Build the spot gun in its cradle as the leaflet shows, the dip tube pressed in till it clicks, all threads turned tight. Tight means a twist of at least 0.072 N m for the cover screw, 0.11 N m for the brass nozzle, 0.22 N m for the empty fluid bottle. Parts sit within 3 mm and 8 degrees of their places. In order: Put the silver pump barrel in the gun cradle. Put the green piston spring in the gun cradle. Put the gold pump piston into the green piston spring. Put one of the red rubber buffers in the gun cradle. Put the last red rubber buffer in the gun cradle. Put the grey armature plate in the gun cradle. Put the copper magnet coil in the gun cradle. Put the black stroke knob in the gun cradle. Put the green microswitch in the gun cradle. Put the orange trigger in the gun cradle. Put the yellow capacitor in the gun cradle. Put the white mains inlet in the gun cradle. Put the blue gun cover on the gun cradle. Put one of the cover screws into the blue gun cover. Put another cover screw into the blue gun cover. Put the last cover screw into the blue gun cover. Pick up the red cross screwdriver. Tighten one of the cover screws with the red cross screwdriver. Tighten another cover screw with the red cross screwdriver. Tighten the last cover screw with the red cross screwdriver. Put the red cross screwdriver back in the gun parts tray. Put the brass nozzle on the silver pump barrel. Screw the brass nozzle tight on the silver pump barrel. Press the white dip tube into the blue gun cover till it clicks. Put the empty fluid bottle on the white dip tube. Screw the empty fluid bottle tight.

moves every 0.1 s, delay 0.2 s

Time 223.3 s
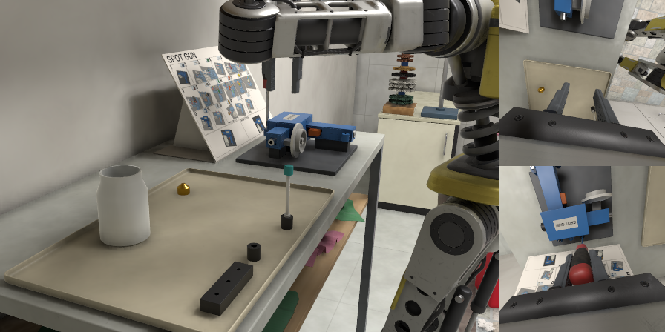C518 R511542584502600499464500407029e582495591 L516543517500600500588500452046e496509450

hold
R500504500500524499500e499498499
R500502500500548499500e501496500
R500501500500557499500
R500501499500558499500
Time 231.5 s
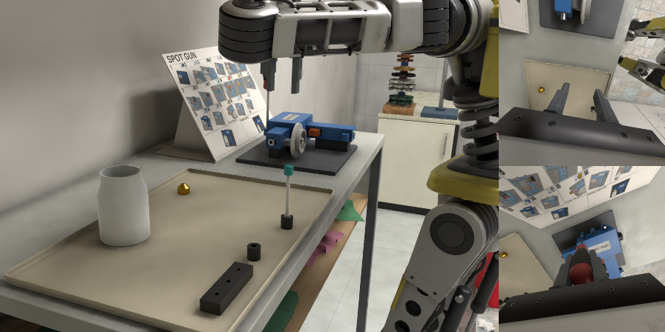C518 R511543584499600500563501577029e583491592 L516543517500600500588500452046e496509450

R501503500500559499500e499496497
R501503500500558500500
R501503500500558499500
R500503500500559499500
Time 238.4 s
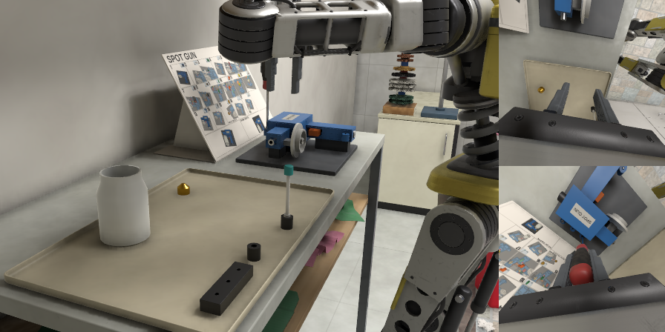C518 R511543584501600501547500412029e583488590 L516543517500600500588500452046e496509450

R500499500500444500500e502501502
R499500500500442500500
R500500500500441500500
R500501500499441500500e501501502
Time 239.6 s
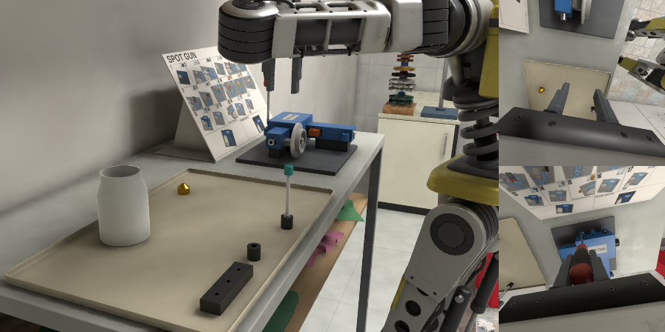C518 R511541584499600499527501596029e583491592 L516543517500600500588500452046e496509450

R500500499500442501500
R500500500500442500500e498501498
R500500500500441500500
R500499500500441500500
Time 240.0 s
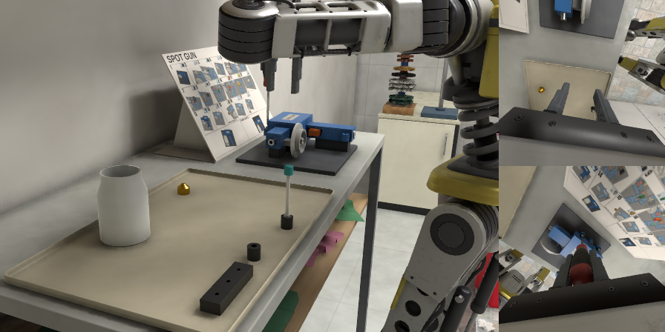C518 R511541584499600499442501581029e583493592 L516543517500600500588500452046e496509450

R501500500500441500500e499501499
R500500500500442500500
R500501500499442500500
R500502500499446500500e500501499
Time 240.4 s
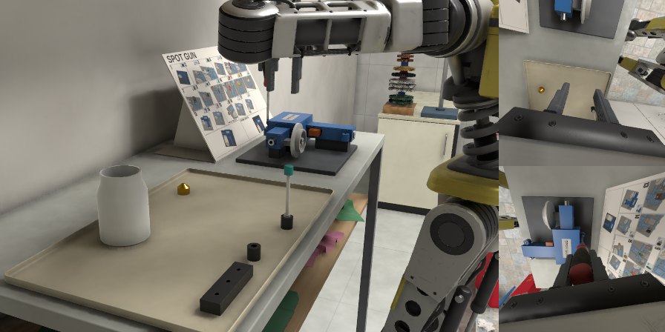C518 R511541584501600499400501505029e582493591 L516543517500600500588500452046e496509450

R500505500500468501500
R500506500500497501500
R500505500500526500500
R500504500500548499500
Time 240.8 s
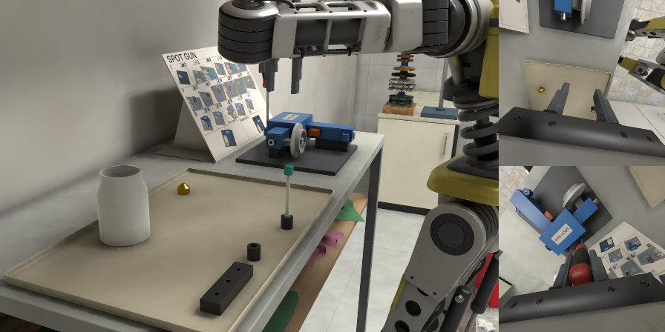C518 R511542584502600499421501439029e582494591 L516543517500600500588500452046e496509450

R500503500500557499500e501499501
R500503500500559500500
R500503500500559500500
R500503501500559499500e502499501
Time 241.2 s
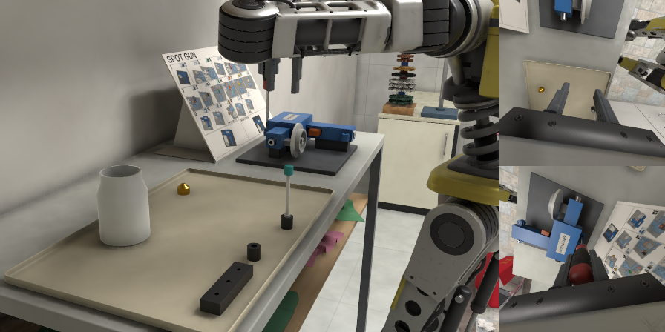C518 R511543584501600499400501493029e582494592 L516543517500600500588500452046e496509450

R500503501500559499500
R500503500500559499500
R500503500500559499500e502497500
R500503500500559499500
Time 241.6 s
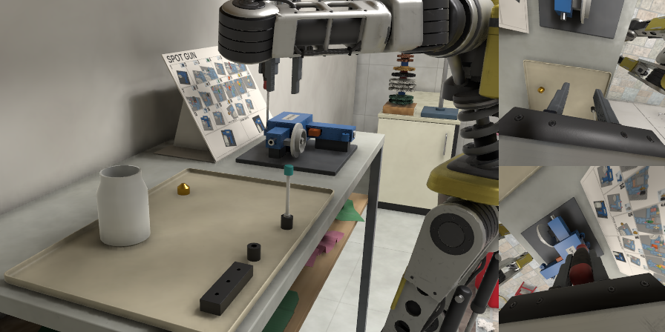C518 R511543584499600498432501573029e583494593 L516543517500600500588500452046e496509450

R500503500500558499500
R501503500500558499500
R501503500500559499500e500497499
R501503500500559499500
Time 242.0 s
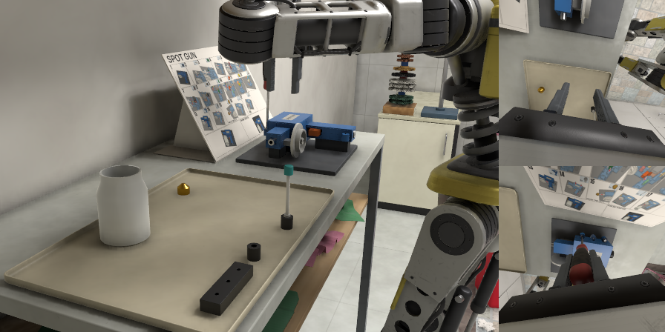C518 R511543584499600500513501599029e583492592 L516543517500600500588500452046e496509450

R500503500500559499500
R500503500500559499500e499496496
R501503500500559499500
R501503499500559500500
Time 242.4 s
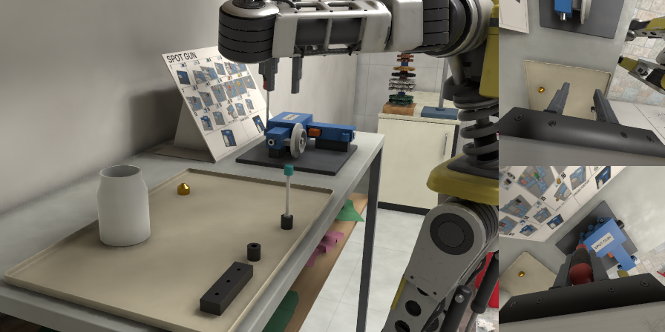C518 R511543584499600501585500553029e583491592 L516543517500600500588500452046e496509450

R501503499500559499500
R500503500500559499500
R500503500500559499500e499498496
R500503500500555500500
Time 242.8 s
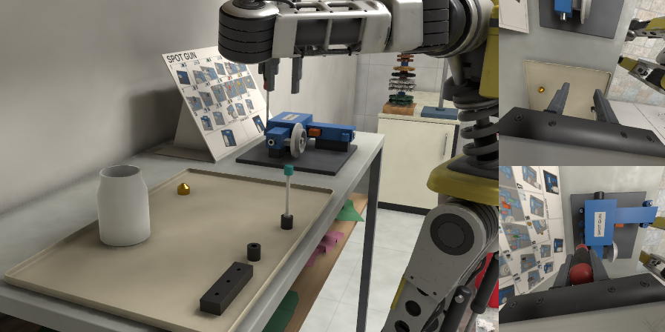C518 R511543584500600501595500468029e583490591 L516543517500600500588500452046e496509450

R500503500500534500500
R500503500500512500500
hold
hold
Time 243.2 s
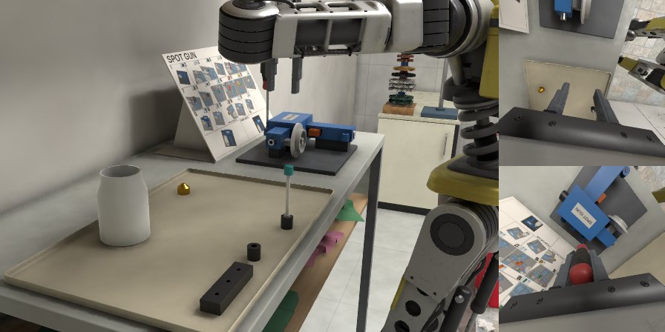C518 R511543584501600501550500413029e583489590 L516543517500600500588500452046e496509450

R500498500
R500494500500496500500
R500493500500476500500
R500496500500454500500e500499500
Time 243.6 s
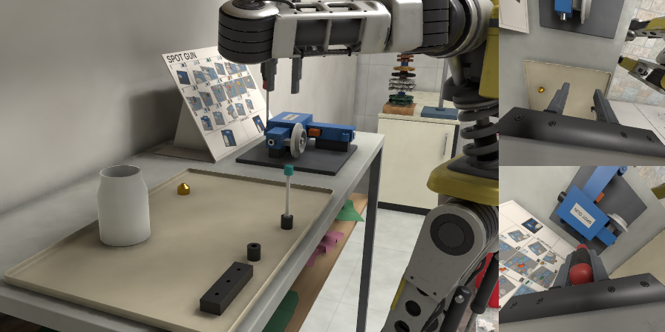C518 R511542584501600501549500413029e583489590 L516543517500600500588500452046e496509450

R500499500500444500500
R500500500500442500500
R500501500499441500500e500502502
R500500500499441500500
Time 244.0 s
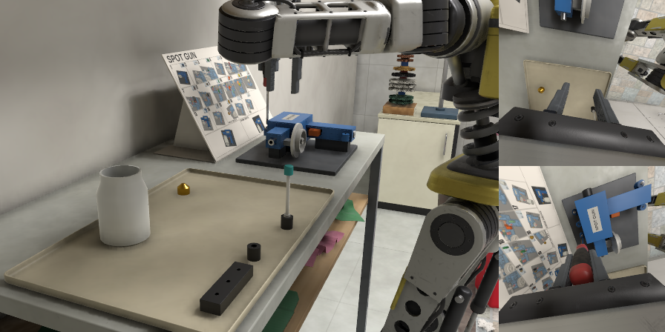C518 R511541584500600501593500463029e583489590 L516543517500600500588500452046e496509450

R500499500500442500500
R500500500500442500500
R500500500500441500500e500501501
R500500500500441500500
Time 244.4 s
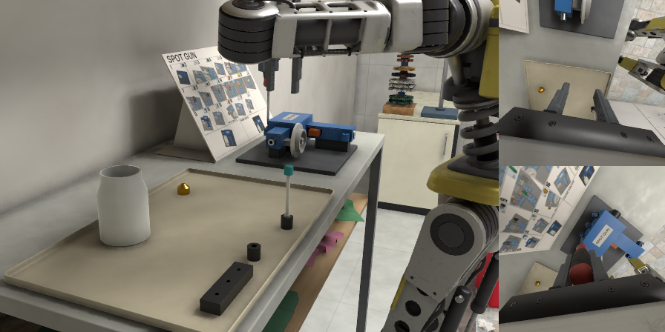C518 R511541584500600501587500549029e583490592 L516543517500600500588500452046e496509450

R500500500500441500500
R500500500500442500500e500502500
R500500500499442500500
R500500500499441500500
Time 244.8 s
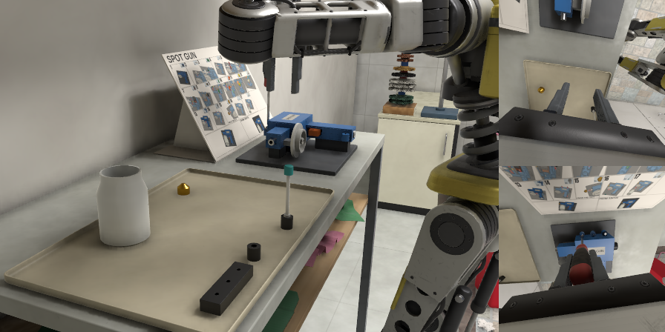C518 R511541584500600500526500596029e583492592 L516543517500600500588500452046e496509450

R500500499500441501500e500501501
R500500499500441501500
R500499500500442500500
R500500500500442500500
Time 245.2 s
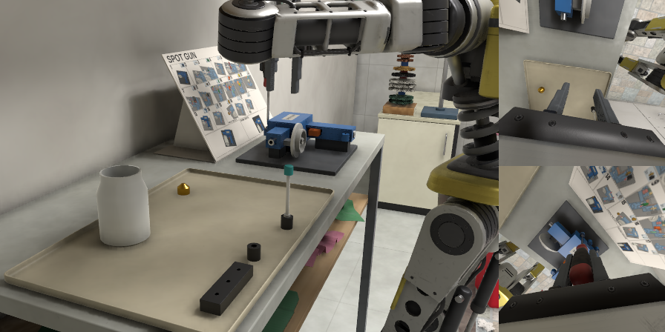C518 R511541584500600498442501581029e583493592 L516543517500600500588500452046e496509450

R500500500500441500500e500500498
R500500500500441500500
R500500500499442501500
R500502500499446500500
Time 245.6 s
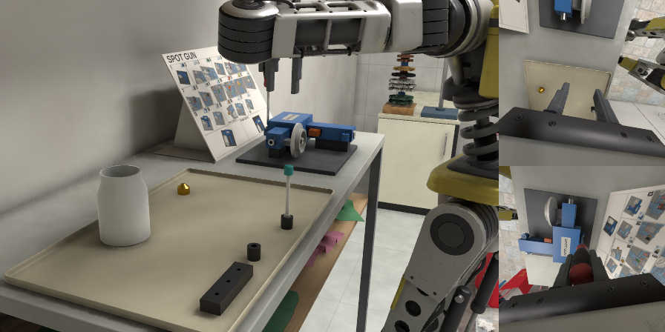C518 R511541584501600499400501494029e582494591 L516543517500600500588500452046e496509450

R500505501500469500500
R500507500500497500500e501499501
R500505500500526500500
R500504500500547500500
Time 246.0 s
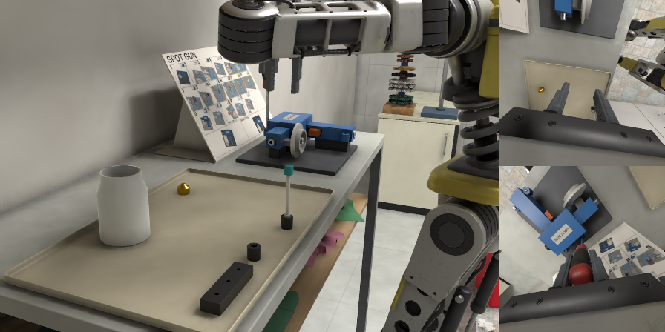C518 R511543584502600499421500439029e582495591 L516543517500600500588500452046e496509450

R500503500500556500500
R500503500500559499500
R500503500500559499500e502497501
R500503500500559499500
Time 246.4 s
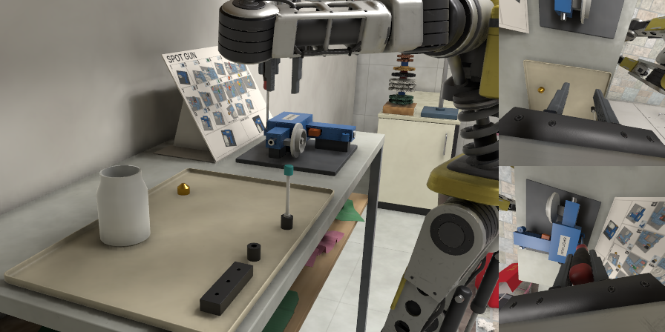C518 R511543584500600498400500504029e583495592 L516543517500600500588500452046e496509450

R500503500500559499500
R500503500500559499500
R501503500500559499500e501497501
R501503500500559499500
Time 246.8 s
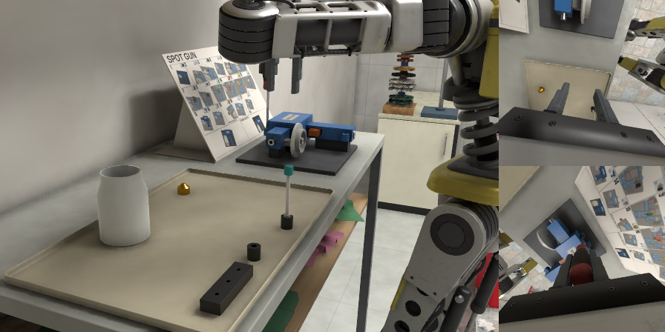C518 R511543584499600499440501580029e583494593 L516543517500600500588500452046e496509450

R500503500500559499500
R500503500500559499500e499498498
R501503500500559499500
R501503500500559499500
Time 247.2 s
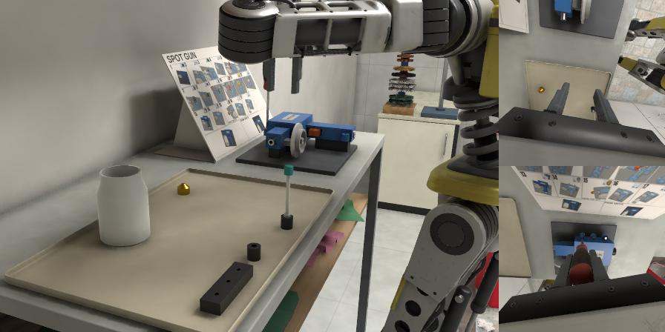C518 R511543584499600500524500597029e583493593 L516543517500600500588500452046e496509450

R501503500500559499500e499496497
R501503500500558499500
R501503499500558499500
R500503499500559499500
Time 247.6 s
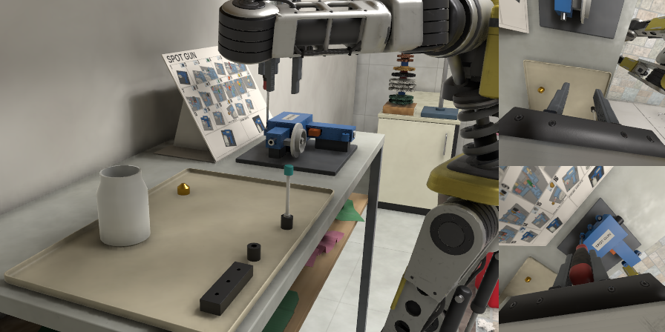C518 R511543584499600501590500543029e583491592 L516543517500600500588500452046e496509450

R500503500500559499500e499498496
R501503500500559500500
R501503500500559500500
R500503500500555500500
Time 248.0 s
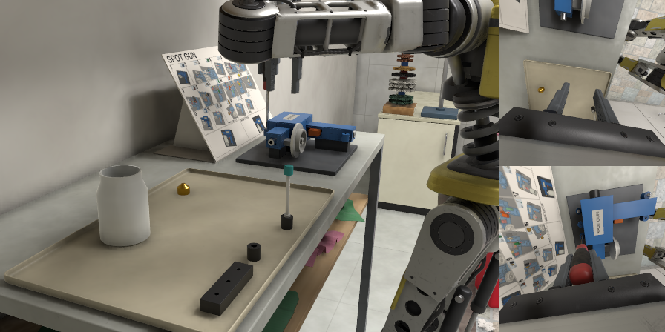C518 R511543584501600501591500458029e583490591 L516543517500600500588500452046e496509450

R500503500500534499500e499498497
R500503500500512499500
R500503500500503500500
hold
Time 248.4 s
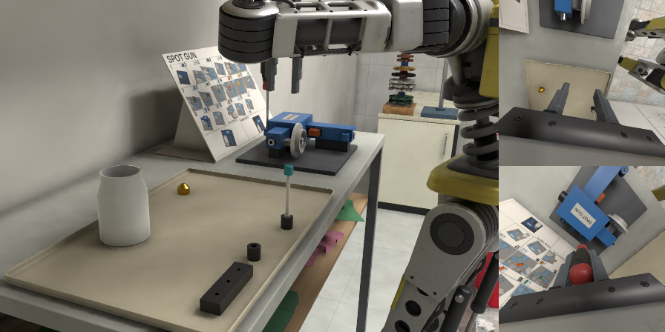C518 R511543584501600501549500413029e583489590 L516543517500600500588500452046e496509450

hold
R500498500
R500494500500496499500
R500493500500475500500
R500496499500453500500
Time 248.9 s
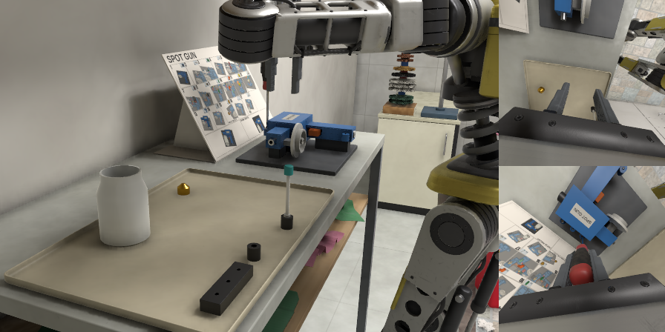C518 R512543584501600501548500412029e583489590 L516543517500600500588500452046e496509450

R500499500500444500500e500501501
R499500500499442500500
R500500500499441500500
R500500500500441500500e502503503
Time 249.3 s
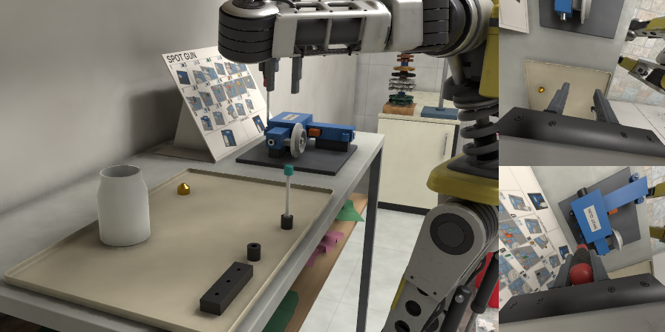C518 R511541584501600501589500453029e583489590 L516543517500600500588500452046e496509450

R500500500500442500500
R500500500500442500500e501501502
R500500500499442500500
R500500500499441500500
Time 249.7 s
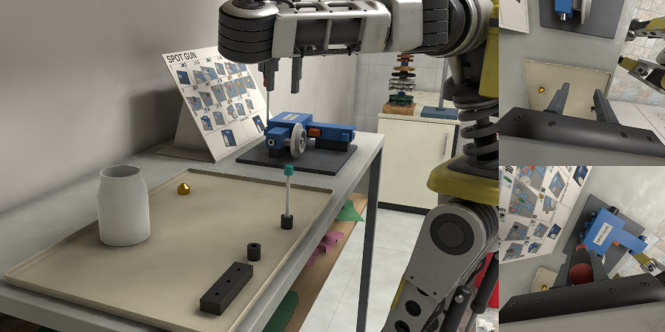C518 R511541584500600501592500540029e583491591 L516543517500600500588500452046e496509450

R500500500500441500500e501502501
R500500500500442501500
R500500500500442500500
R500500500500441500500e499502499
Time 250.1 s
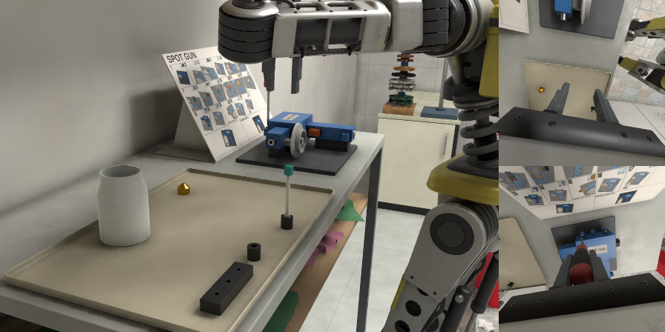C518 R511541584499600500526500596029e583492592 L516543517500600500588500452046e496509450

R500500499499441500500
R500499500500441500500
R500500500500441501500e498501499
R500500500500442501500
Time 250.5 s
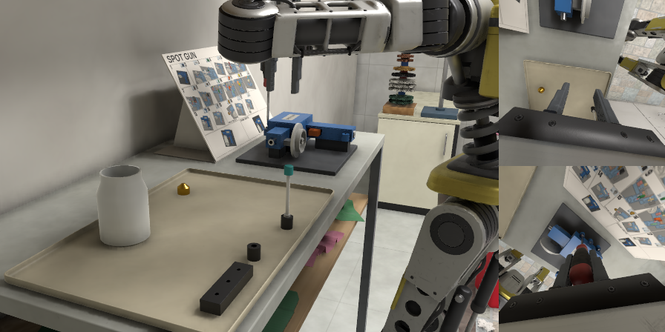C518 R511541584500600498442501581029e583493592 L516543517500600500588500452046e496509450

R500500500500442500500
R500500500500441500500e498501497
R500501500500441500500
R501502500500446500500
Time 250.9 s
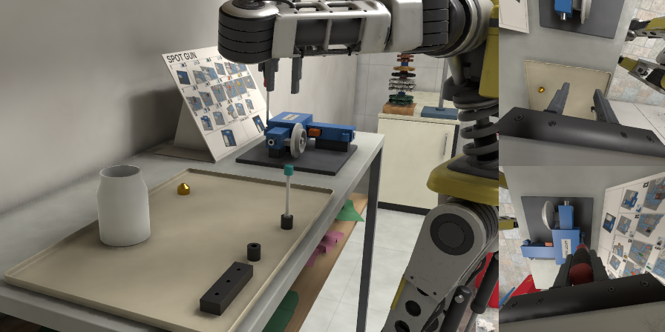C518 R511541584501600498400501506029e582494592 L516543517500600500588500452046e496509450

R501505500500469500500
R500506500500497500500
R500504500500526500500e502500502
R500504500500548500500e501498502
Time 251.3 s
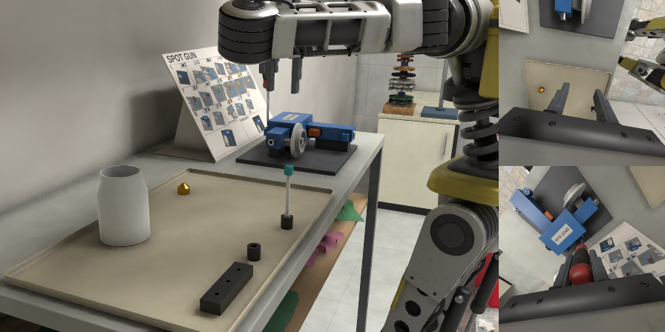C518 R512543584502600499421501439029e582495591 L516543517500600500588500452046e496509450

R500503500500557499500e502499501
R500503500500559499500
R500503500500559499500
R500503500500558499500e500498500
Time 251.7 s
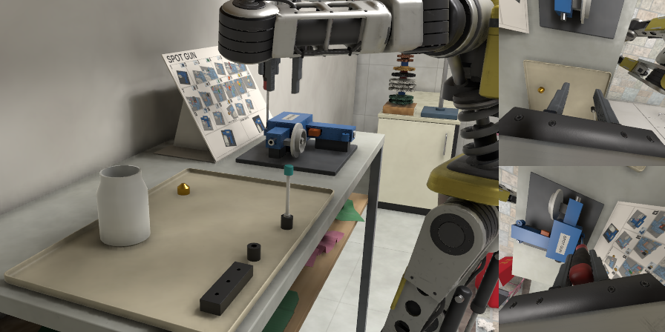C518 R511543584500600498400500493029e582495592 L516543517500600500588500452046e496509450

R500503500500558499500
R500503500500559499500
R501503500500559499500e501498501
R501503500500559499500
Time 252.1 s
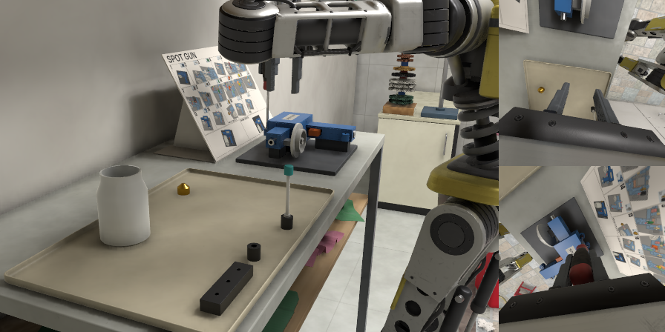C518 R511543584499600499431501573029e583494593 L516543517500600500588500452046e496509450

R501503500500559499500
R500503500500559499500e500498498
R501503500500559499500
R501503500500559499500
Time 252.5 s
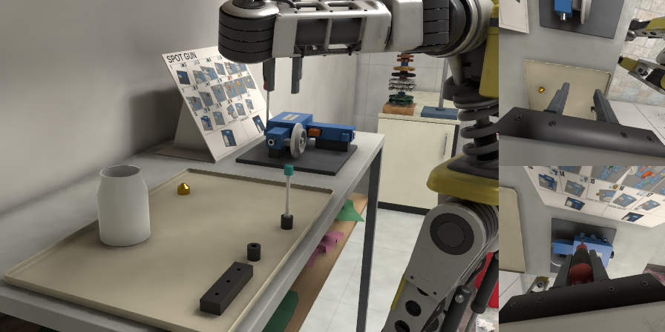C518 R511543584499600500513500599029e583493593 L516543517500600500588500452046e496509450

R501503500500559499500e500497498
R500503500500559499500
R500503500500558499500
R501503500500558499500e499498497
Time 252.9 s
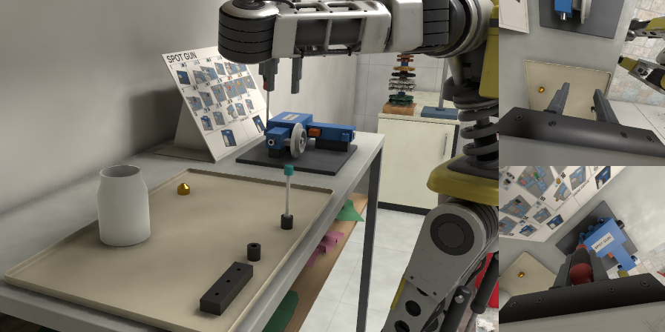C518 R511543584499600501585500553029e583492592 L516543517500600500588500452046e496509450

R501503500500559500500
R501503500500559499500
R500503500500559499500e498498496
R500503499500555499500
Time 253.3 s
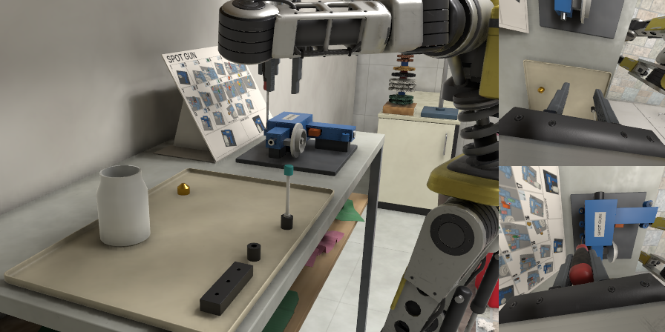C518 R511543584500600501595500468029e583491591 L516543517500600500588500452046e496509450

R500503499500534500500
R500503500500512500500
R500503500
hold
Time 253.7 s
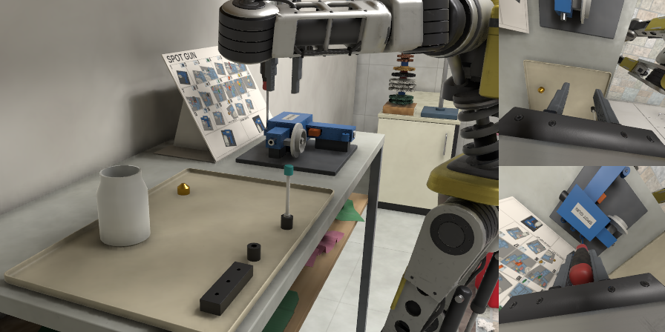C518 R511543584501600501550500413029e582490590 L516543517500600500588500452046e496509450

R500502500
R500498500
R500494500500496499500
R500493500500476500500
R500496499500454500500e502500501
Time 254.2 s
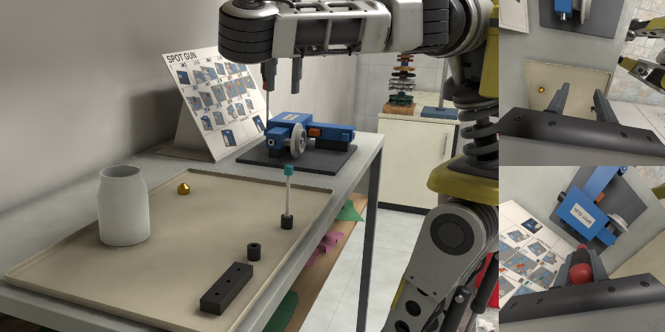C518 R511543584501600501548500412029e583490590 L516543517500600500588500452046e496509450

R500499500499444500500e501500501
R499500500499441500500
R499500500500441500500
R500500500500442500500e503502503
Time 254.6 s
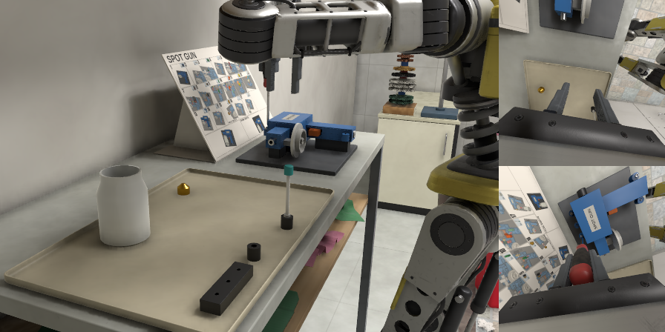C518 R512541584501600501588499453029e583489590 L516543517500600500588500452046e496509450

R500500500499442500500
R500500500499441500500
R500500500500441501500e501500503
R501500500500442501500
